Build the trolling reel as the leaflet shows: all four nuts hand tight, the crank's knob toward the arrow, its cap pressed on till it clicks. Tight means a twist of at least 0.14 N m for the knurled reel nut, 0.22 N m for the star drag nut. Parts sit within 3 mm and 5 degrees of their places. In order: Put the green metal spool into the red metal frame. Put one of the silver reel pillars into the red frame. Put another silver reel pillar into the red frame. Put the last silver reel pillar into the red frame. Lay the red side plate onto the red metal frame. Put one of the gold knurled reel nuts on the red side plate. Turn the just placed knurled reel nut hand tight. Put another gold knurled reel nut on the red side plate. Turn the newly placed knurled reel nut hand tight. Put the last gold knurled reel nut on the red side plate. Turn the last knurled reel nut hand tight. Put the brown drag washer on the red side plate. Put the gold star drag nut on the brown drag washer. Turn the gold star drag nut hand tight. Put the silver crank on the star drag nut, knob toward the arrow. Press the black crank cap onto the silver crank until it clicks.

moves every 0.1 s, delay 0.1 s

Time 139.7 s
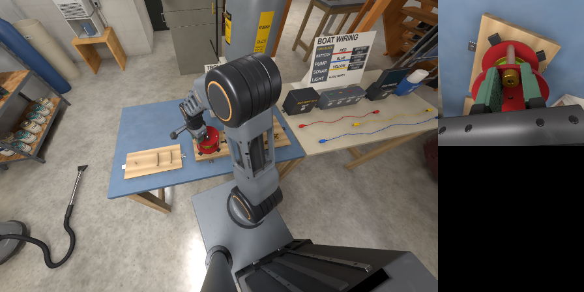C558 R471647353500600500418500557028e506539303 E478558

R500500500500445500500
R500500501500445500500
R500500501500444500500
R500500500500444500500
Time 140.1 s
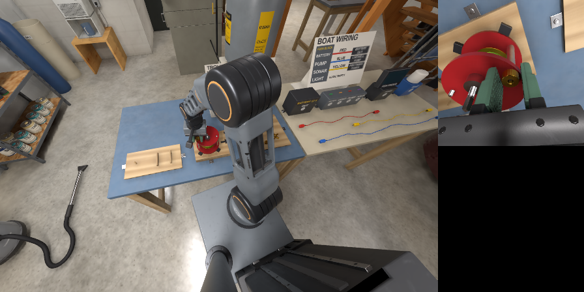C558 R471647354500600500403499476028e506540303 E478558

R500500500500445500500
R500500500500445500500
R500500500501444500500
R500500500501444500500
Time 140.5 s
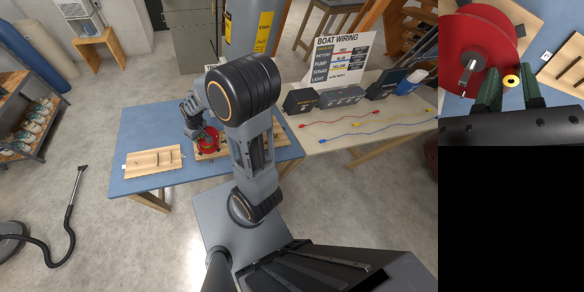C558 R471647354499600500453499412028e506539303 E478558

R500500500500445500500
R500500500500445500500
R500500500500444500500
R500500500500444500500
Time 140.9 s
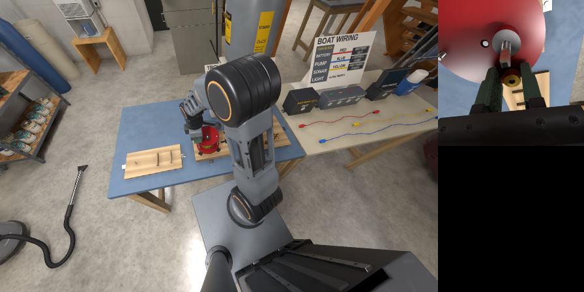C558 R471647354499600500535500406028e506539303 E478558

R500500500500445500500
R501500500501445500500
R501500500501444500500
R500500500500448500473
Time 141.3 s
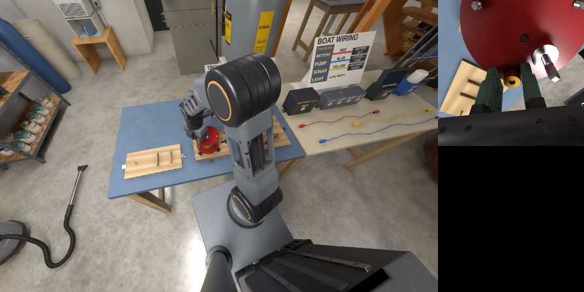C558 R471647354499600500593501464028e506539303 E478558

R500500500500468500500
R500500500500489500500
hold
hold
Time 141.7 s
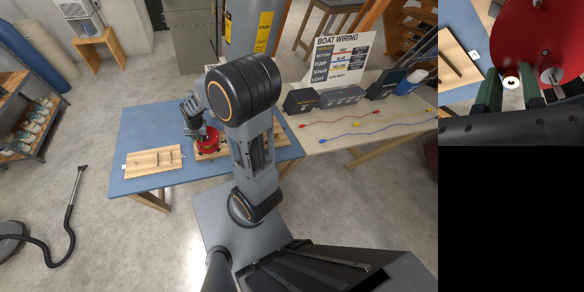C558 R471647354499600500600501503021e506539303 E478558

hold
hold
hold
R500500500500525500500
R500500500500550500500
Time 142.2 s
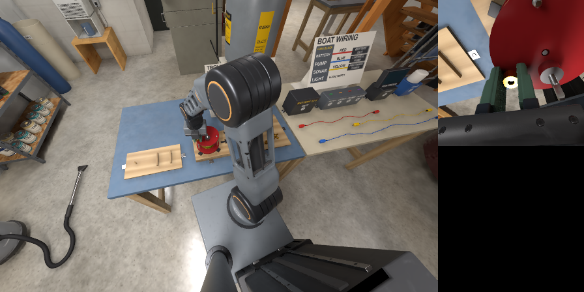C558 R471647354500600500600500498018e506539303 E478558

R500500500500558500500
R499500500500558500500
R499500500500559500500
R499500500500560500500
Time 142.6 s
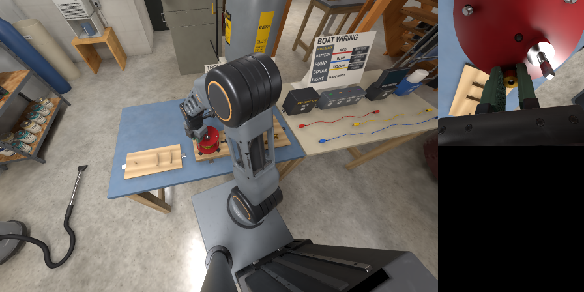C558 R471647353500600500562500422018e505539303 E478558

R499500500500559500500
R499500501500559501500
R499500501500559501500
R499500501500559501500
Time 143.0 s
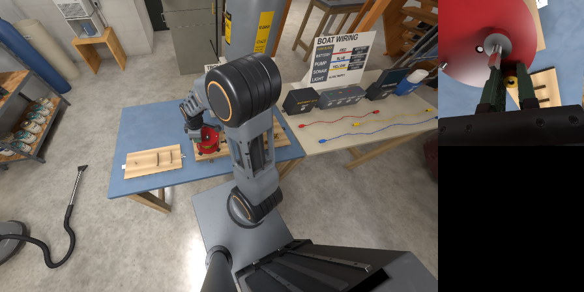C558 R471647353500600500477500403018e506539303 E478558

R499500501500559501500
R499500501500559501500
R499500501500559501500
R499500501500559501500
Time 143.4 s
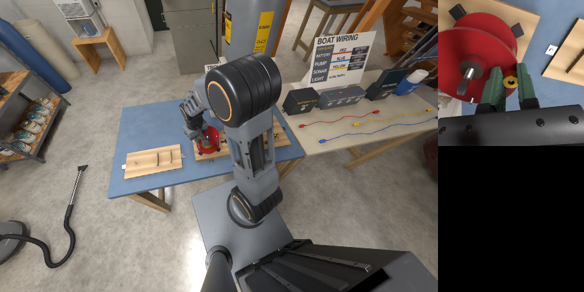C558 R471647353500600500410500457018e506539303 E478558

R499500502500560501500
R499500502500559501500
R500500502500559501500
R500500502500559501500
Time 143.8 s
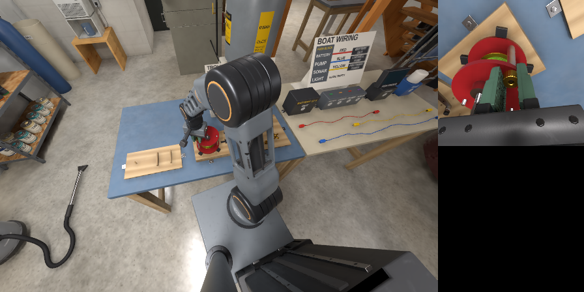C558 R471647353500600500410500544018e505539303 E478558

R500500501500560501500
R500500501500560500500
R500500501500559500500
R500500501500559500500
